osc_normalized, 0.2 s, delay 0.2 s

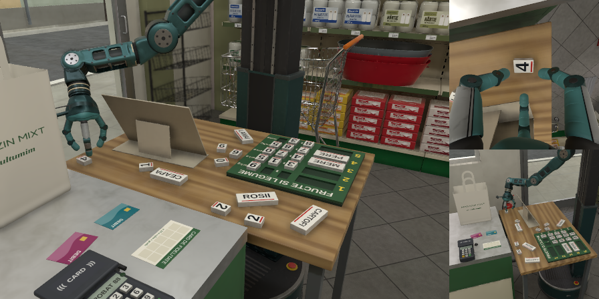R 526 -206 46, 0 0 -100, -47 -88 0, 58, tips 0 -37 152, 32 19 153, -32 19 153. Base. Camera 1018 752 500, -69 -59 -42, -65 76 0

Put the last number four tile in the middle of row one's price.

[0.000, 0.000, 0.000, 0.000, 0.000, 0.000, 0.21, 0.000, 0.000, 0.000, 0.000, 0.000, 0.000, 0.000, 0.000, 0.000, 0.000, 0.000, 0.000]
